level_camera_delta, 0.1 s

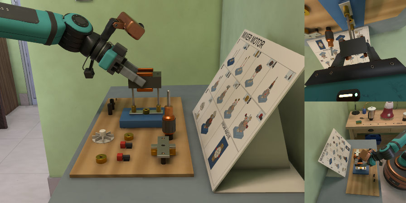R -38 235 845, 80 60 -3, 3 0 100, 58. Camera 379, -1 34 94, 100 3 0

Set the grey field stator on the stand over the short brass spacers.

R499544500500500500490
